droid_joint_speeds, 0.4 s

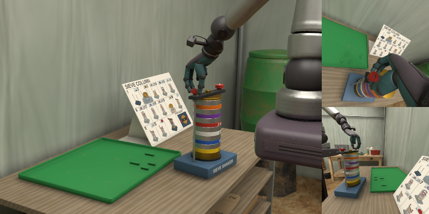R joints 80 10 63 127 -50 17 52, 439 -140 307, 0 1 -100, 89 -46 -1, 22, tips 13 27 124, 25 65 125, 6 64 125, -10 43 56, -22 42 51. Torso joints 785. Base. Camera -114 1058 551, 48 -84 -23, -87 -50 0

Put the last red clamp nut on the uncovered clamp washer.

[-0.88, 0.32, -0.29, -0.32, -0.28, 1.44, 1.88, 0.92, 0.000, 0.000, 0.000, 0.000, 0.000, 0.000, 0.000, 0.000, 0.000, 0.000, 0.000, 0.000, 0.000, 0.000, 0.000, -0.001, 0.000, 0.000, 0.000]
